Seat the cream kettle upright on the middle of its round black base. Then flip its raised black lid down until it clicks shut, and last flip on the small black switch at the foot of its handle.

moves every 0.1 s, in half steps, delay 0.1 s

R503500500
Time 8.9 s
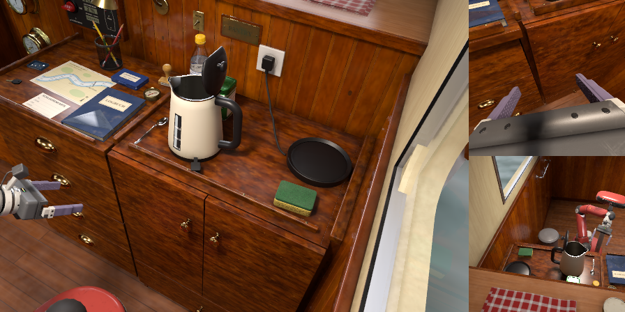C545 R404685388562556555572487432110e393688280

R503496500
R503484500e500484500
R501468502e500466500
R501454502e500454500
R501446502e500452503
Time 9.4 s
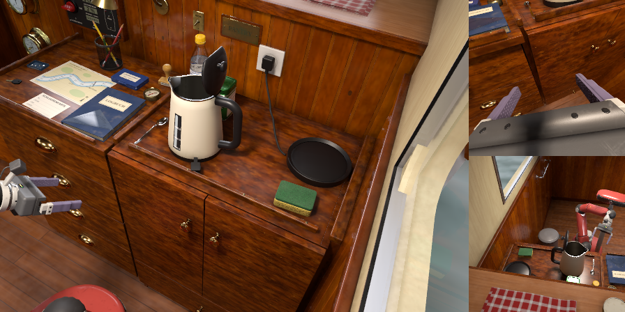C545 R404680388562556555572487432110e393684280

R503448500e500454503
R503454500e500456500
R503456500e500456500
R503456500e500456500
R503456500e500456500
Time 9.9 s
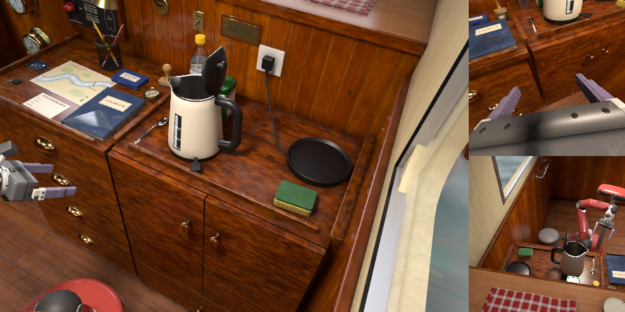C545 R404667388562556555572487432110e393672281

R501458502e500456500
R501460502e499458498
R503472500e499462496
R503486500e500478494
hold
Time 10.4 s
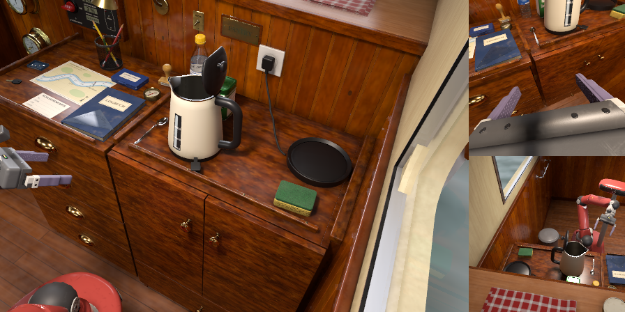C545 R404658388562556555572487432110e393661280

hold
hold
hold
R523496490503496497496
R547494478508492493488
R573490465511490491500
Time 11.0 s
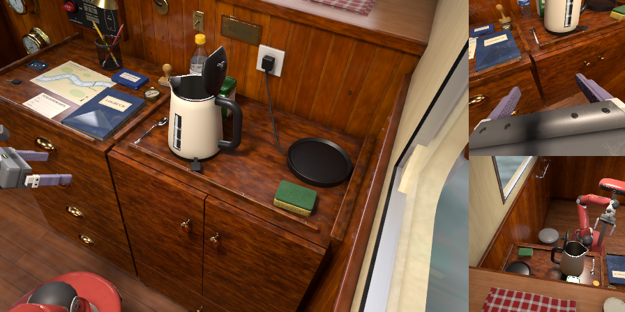C545 R405658388562555556573487433106e394661279

R586486462514488488493
R596486464515486487500
R600486469516484488491
R602484477516486488500
R603482484515486490492
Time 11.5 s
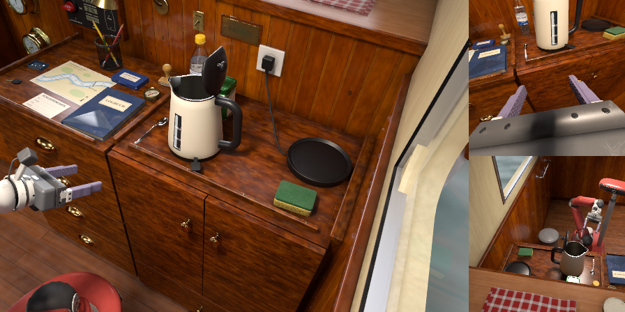C545 R425655379560543568578487439084e407676265

R601482494515488490500
R602480501516488491492
R601480510516490494500
R602480520514490495493
R599480528514492495500
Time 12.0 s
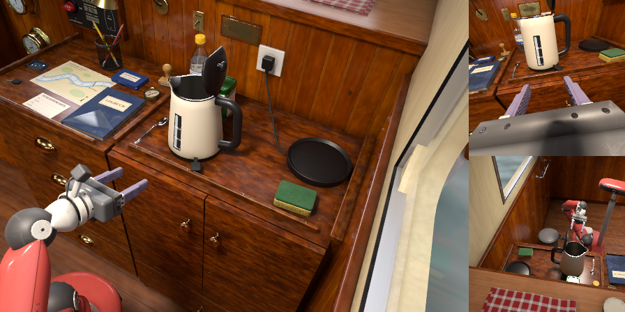C545 R454650377553526581585489448066e423687261

R598478534516492497500
R595476539514494498500
R593478546513494499500
R587478551513496499500
R586478555513496499497
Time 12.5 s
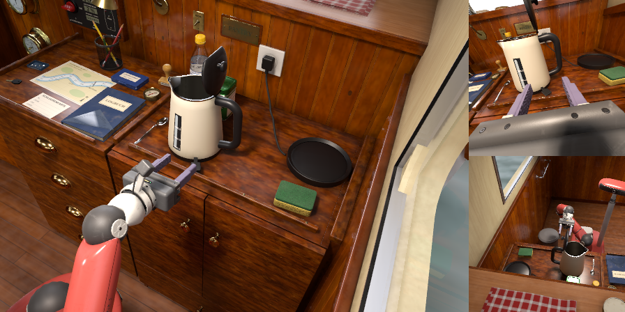C545 R480645386547515587588494454059e439688267

R583476558513496499497
R580478558513498502500
R563482548510500502500e545492546
R543486537506500500500
R521492518
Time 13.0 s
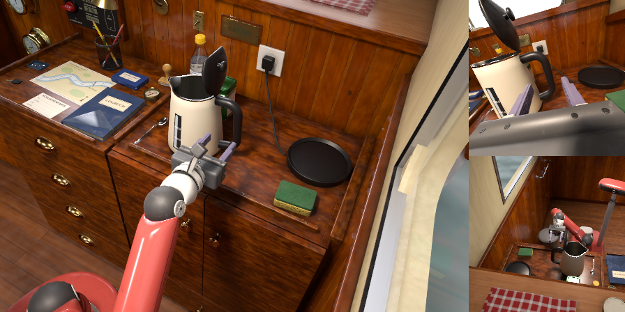C545 R501640400544506590590500456056e454685280

R505496506502500499500
hold
hold
R497498500
hold
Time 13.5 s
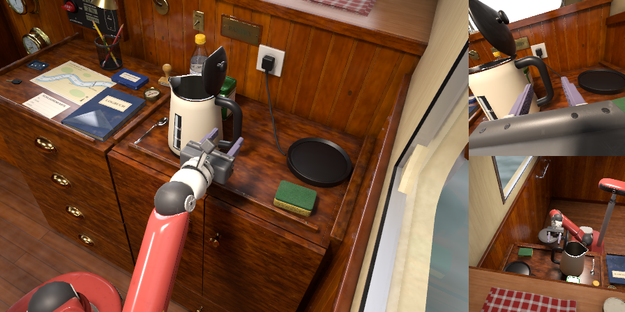C545 R504639403544505590590500456056e456685282

hold
R496496501
hold
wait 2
R504500520
R513500542500498500500
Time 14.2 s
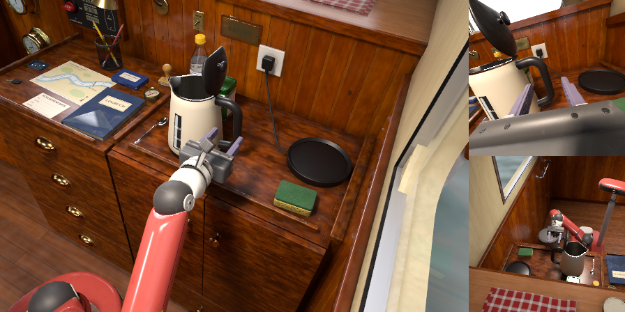C545 R504638403544505590590500456056e456685282

R520500559
R524500564
R525500566
R524500561
R521500551
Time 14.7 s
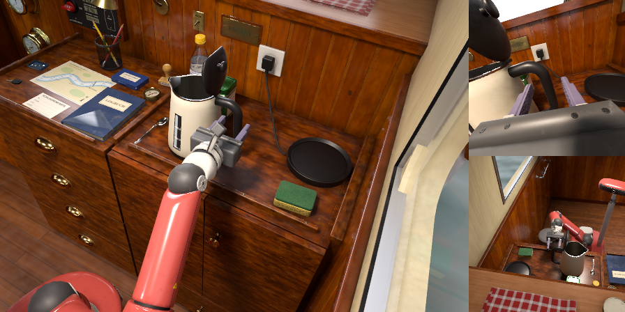C545 R509638417543505590590500457056e460680293

R517500538
R508500522
hold
R497496500
R499496498500500500460
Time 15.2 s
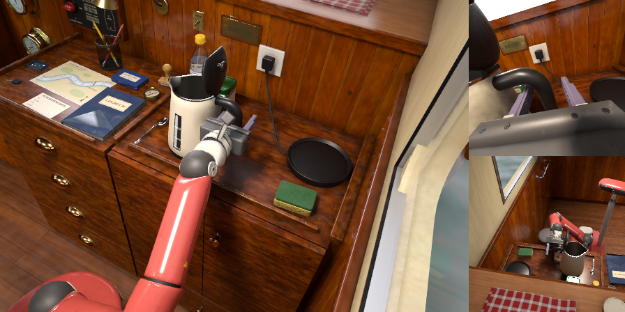C545 R513639426543505590590500457056e463677300

R497498500500500500460
R497498500500500500460
R497498500500500500468
hold
hold
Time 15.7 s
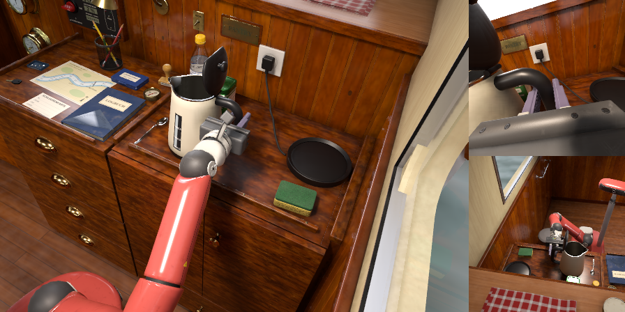C545 R513639426543505590590499457023e463677300

hold
hold
R499486498504500507500
R499474498508500512500
R496462498509500513500
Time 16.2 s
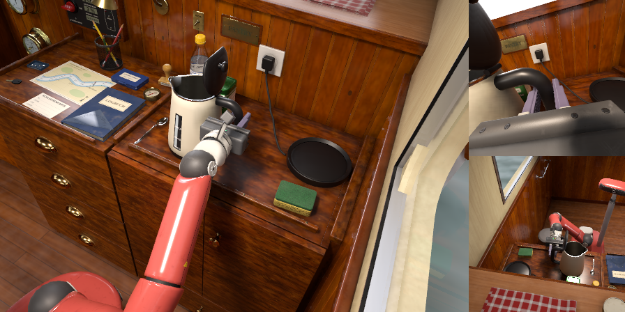C545 R513639426543506590590499457023e463677301

R495456497509500516500
R495446497509500516500
R496444498509500516500e504490526
R494450500508500515500
R497462500
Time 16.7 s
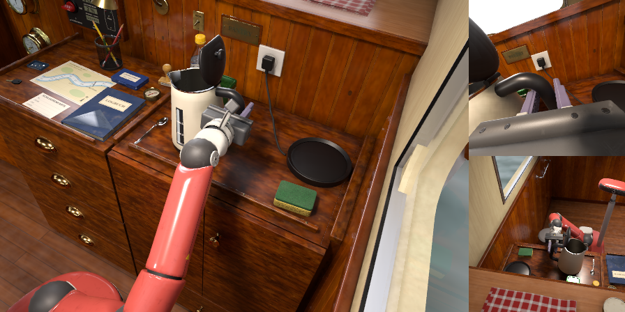C545 R513629425542505590590507457027e463675305

R496476498505500509500
R496486498
hold
hold
R512494489505508509500
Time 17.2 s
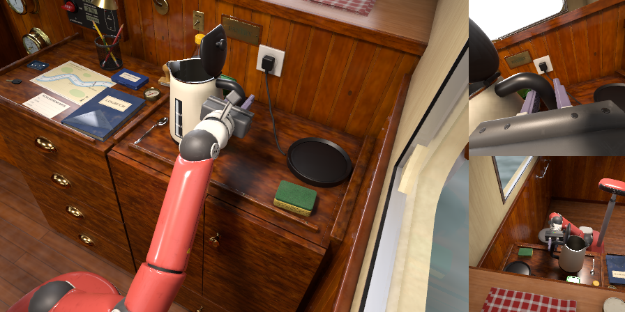C545 R513625426542505590590509457027e463674308

R533492480506514510500
R553490467506522510500
R566492461505528512500
R570492455505530512500
R571492454506532510500e477476507
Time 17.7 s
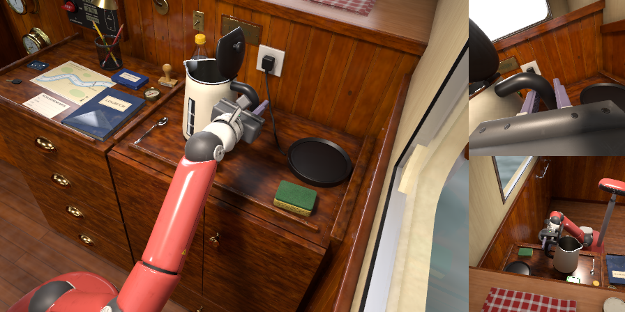C545 R524624420555505583583511445027e459670307

R571492454508532509500e478476511
R568490456508532509500e477474520
R565490459507532508500e478474527
R561492460507532508500e482476529
R558492460507532508500e482480531
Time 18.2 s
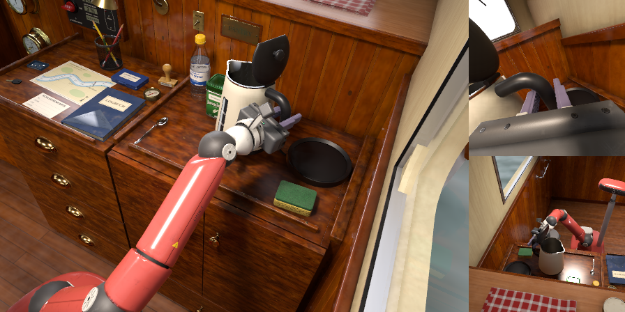C545 R543624409576506564563514424027e453663310

R555492460508532506500e489482536
R554492461507534505500e493488538
R553494464507534505500e501492541
R552498465508532503500e506498543
R550498467508532503500e511504543
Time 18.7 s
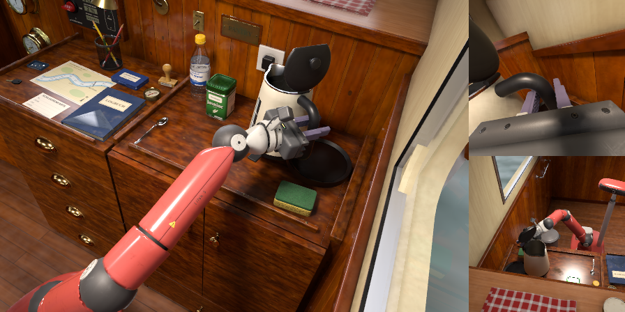C545 R559624399592507539538513409027e451659319

R549500468508532503500e518510548
R546502471510532502500e523514551
R544502472510532502500e528520550
R540500476508528501500e528522550
R531498481508522501500e524522543
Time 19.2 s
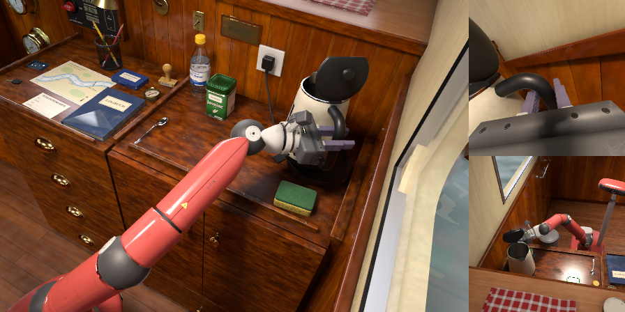C545 R573626391599507512511513401027e456660332

R518498487508516501500e518520532
R506494492e509514519
R497492497510504499500e501508507
Re501506502
R496490501511500498500
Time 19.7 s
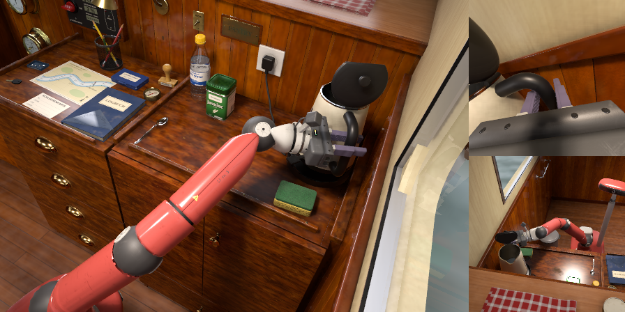C545 R578627388600508500499512401027e459663338

R497492500514500498500
R497492500513500497500
R496492501513500497500
R496492498
hold
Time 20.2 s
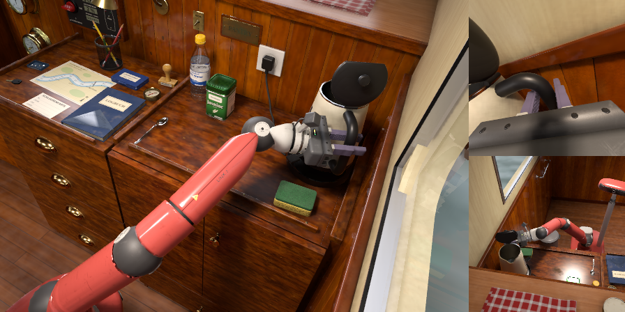C545 R578627388600506500499515401027e459663338

hold
hold
hold
R495490497511500498500
hold
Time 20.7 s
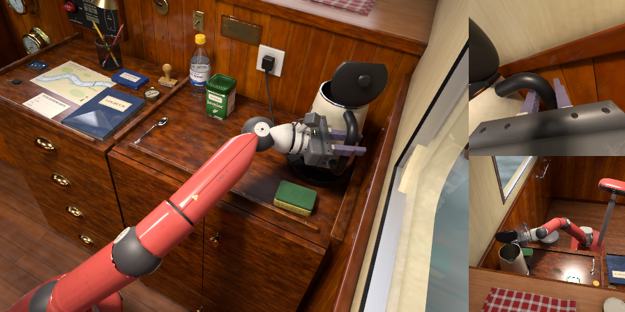C545 R578627388600506500499515401027e459663338

hold
hold
R494508500508500501500
R493520501506500500500
R494522500
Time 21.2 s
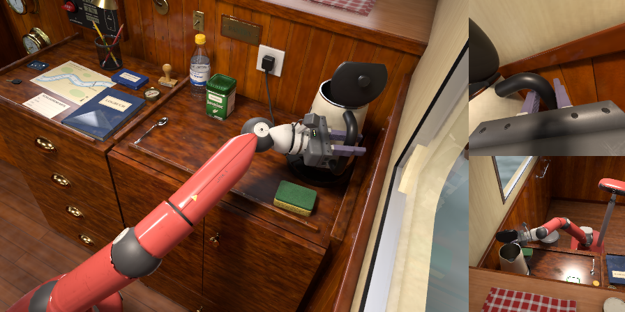C545 R578628388600505500499516401027e459662337

R496516498508500501500
R496514498
R496512498
R496504498
hold
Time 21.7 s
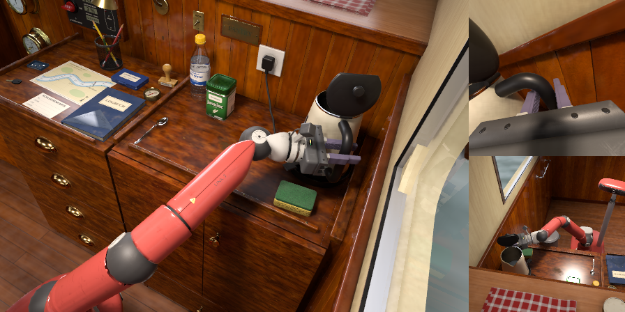C545 R578634388600506500499514401027e458661333

hold
R497500500497500500530
hold
hold
hold
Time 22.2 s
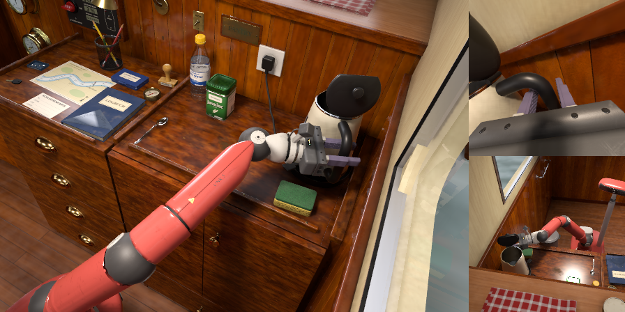C545 R577634388600505499499512401043e457661333

hold
hold
R493498498
R475494498
R452488500500500500492
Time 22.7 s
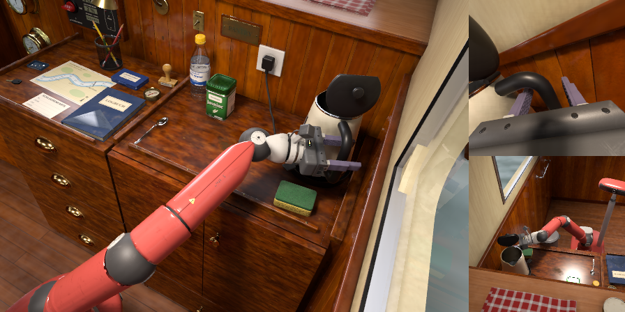C545 R577635388600506500499514401057e458661333

R431476500500498500500
R428466502500494500473
R453440510497484500500
R485414519496474498474
R502408530495468497500
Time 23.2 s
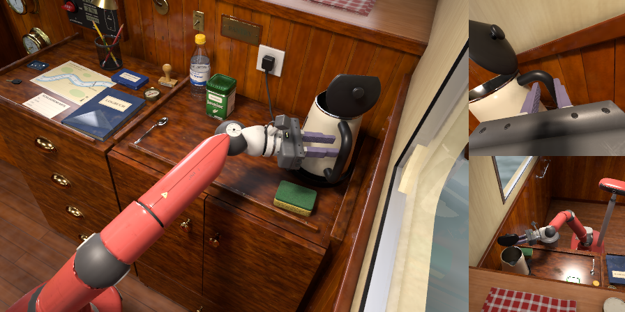C545 R563627389600505505504513401022e447654328

R502412536495466497491
R500424545495470497500
R501440552496476495500
R500468564497486497500e525526584
R500492567e514522583
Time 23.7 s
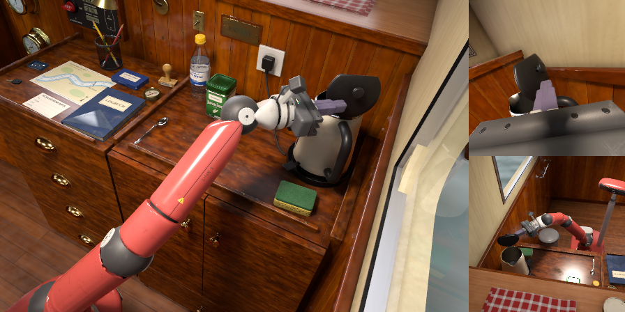C545 R564607399595504531530508405000e456660338

R498512568
R499522562
R499530551
R498532544
R498530528
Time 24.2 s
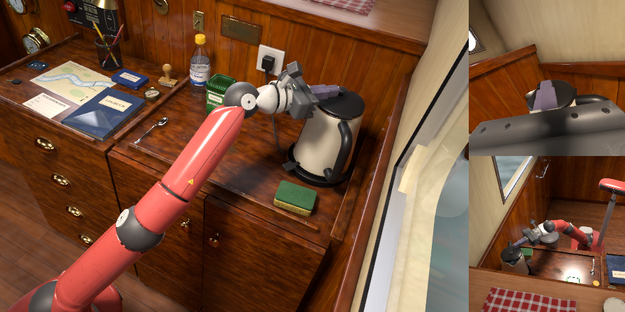C545 R565611416594504533532508406000e458664352

R498526515
R497520505
R496520501
R500526500
R503528500
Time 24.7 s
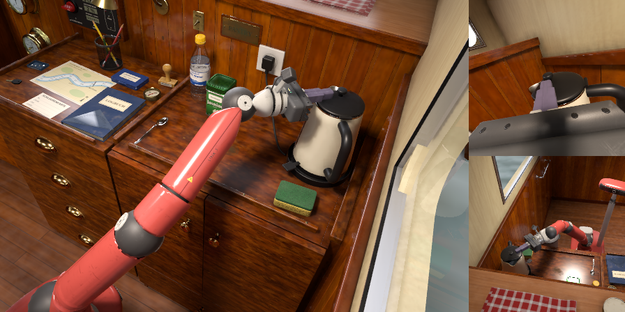C545 R564616420594503533532507406000e459663348

R504530499
hold
R506530500497500508500
hold
hold
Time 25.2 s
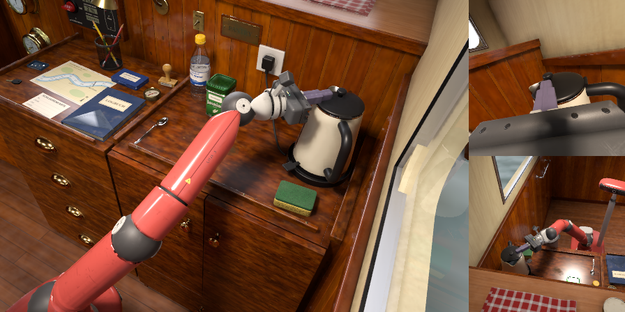C545 R563616420594499533533507406000e458663346

R500510497
R490494495496500514500
R463490485495500518500
R434492476491498524500
R427510468488498529500
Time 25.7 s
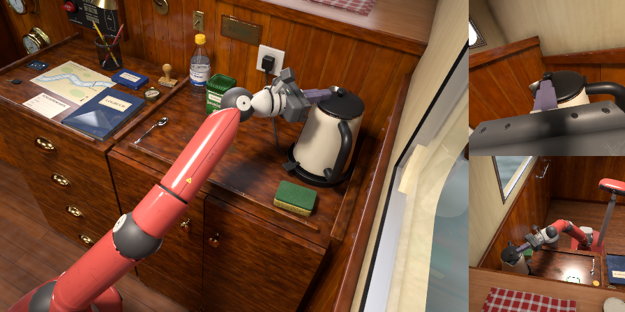C545 R561616419594506533533507406000e457662346

R442536473486498533500
R467558478486498536500
R482564479486496536500
R490568479486496536500
R490568479486496536500
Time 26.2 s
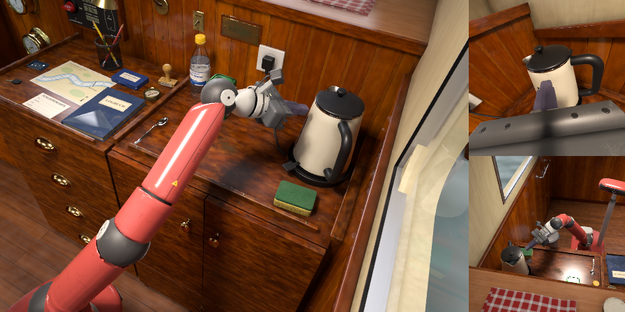C545 R549626413587536533533506406000e453658341

R489568481486496536500
R487568479485498534500
R486568481485498534500
R486568481486498536500
R489564481486498533500
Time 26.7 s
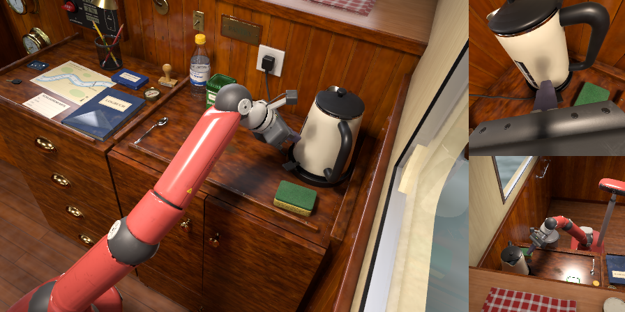C545 R547644408570565529535504406000e457662344

R490562482488498529500
R492554488492498521500
R498546494495498512500
R502534499
R500524500
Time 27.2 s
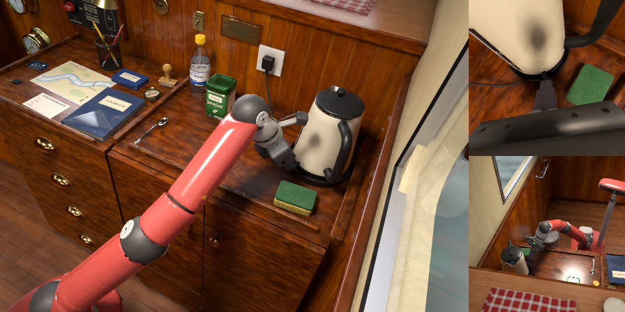C545 R545660404553581524536504407000e462666346

R497518500
R496518498
R497514500
hold
hold
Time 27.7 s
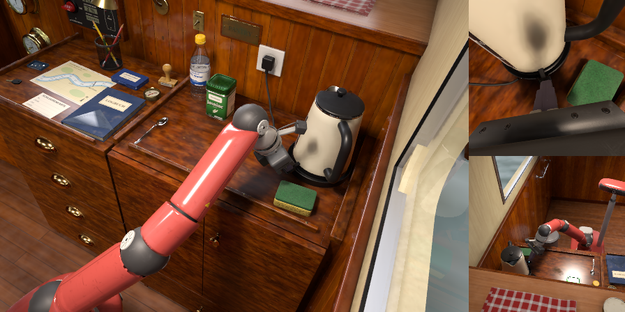C545 R546665404553582523536503407000e463666340

hold
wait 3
R500498500
hold
hold
hold
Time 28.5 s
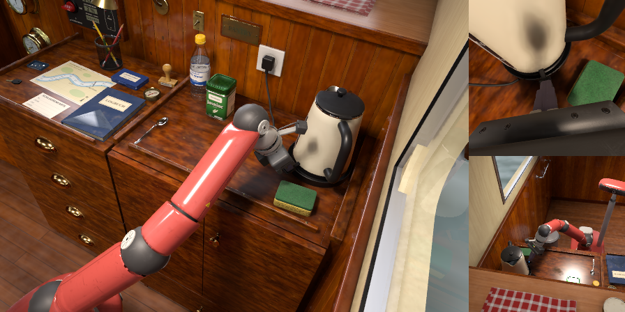C545 R546665404553582523536504407000e463666341

R492480497
R482460492502500499540
R464444486503500492540
R451442477505500485540
R437440470508500479540
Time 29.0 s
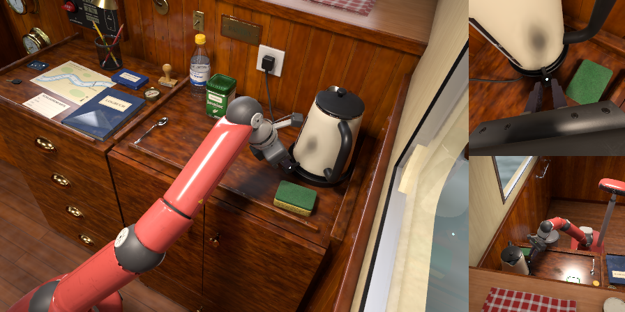C545 R541657403556579525536504407026e460664340

R432442471510500478540
R441452478508500482540
R457468484505500488540
R476484491503500495533
hold
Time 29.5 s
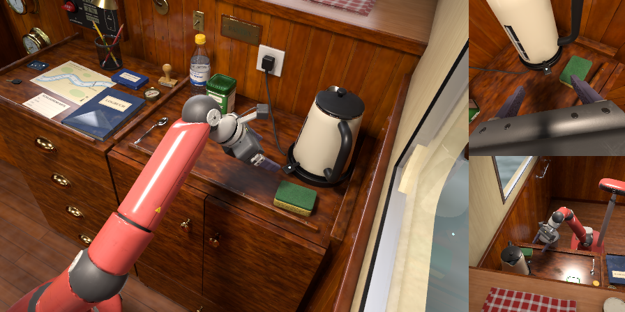C545 R528646397567568529536504407098e446655322

hold
hold
hold
hold
hold
